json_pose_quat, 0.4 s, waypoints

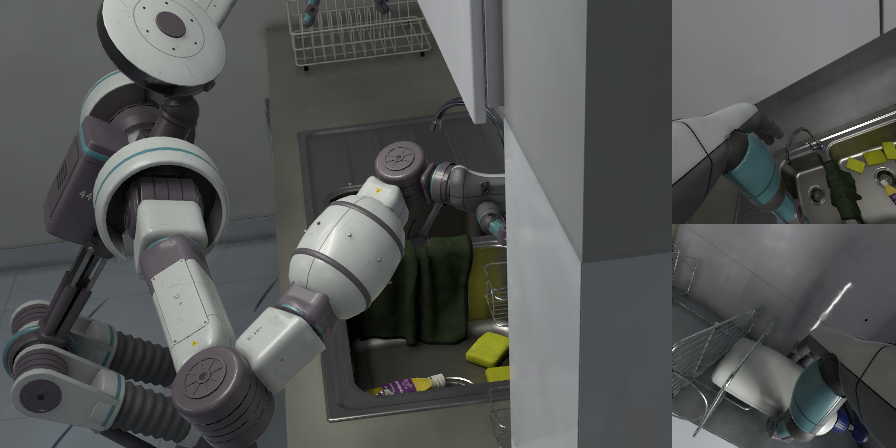R 602 -693 1183, 11 -99 0, 99 11 -2, 71, tips 21 13 153, 30 106 155, 6 103 154. L 507 -42 1331, 0 0 -100, -100 0 0, 119, tips 21 14 152, 30 -130 154, 6 -130 154. Camera 41 -1873 1971, 19 85 -50, 96 -27 -10
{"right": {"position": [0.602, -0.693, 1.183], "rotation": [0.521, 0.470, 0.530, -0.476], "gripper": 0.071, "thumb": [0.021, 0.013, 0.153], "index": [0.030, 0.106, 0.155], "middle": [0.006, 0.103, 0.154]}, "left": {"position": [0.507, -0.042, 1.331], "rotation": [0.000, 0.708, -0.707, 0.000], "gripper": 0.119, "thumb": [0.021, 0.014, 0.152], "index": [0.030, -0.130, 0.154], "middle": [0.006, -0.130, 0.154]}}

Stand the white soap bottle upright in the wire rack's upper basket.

{"right": {"position": [0.601, -0.692, 1.161], "rotation": [0.520, 0.470, 0.531, -0.476], "gripper": 0.056, "thumb": [0.021, 0.043, 0.148], "index": [0.029, 0.087, 0.153], "middle": [0.006, 0.090, 0.152]}}
